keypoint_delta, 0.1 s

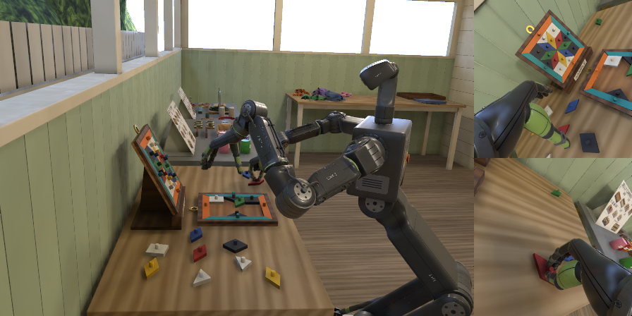R 114 637 1914, 0 100 -1, -89 0 46, 7, tips 15 35 124, 23 57 125, 7 56 125, -10 40 62, -21 39 55. L -29 407 1319, 0 100 0, 90 0 -44, 96, tips 15 12 123, 21 -106 124, 4 -106 125, -13 -107 122, -28 -104 102. Base. Camera 666, 1 27 96, 100 -3 0

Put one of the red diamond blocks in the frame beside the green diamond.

R500482499494501504505501498t500507498i499497499m500497499r500500498l500500498 B500500500
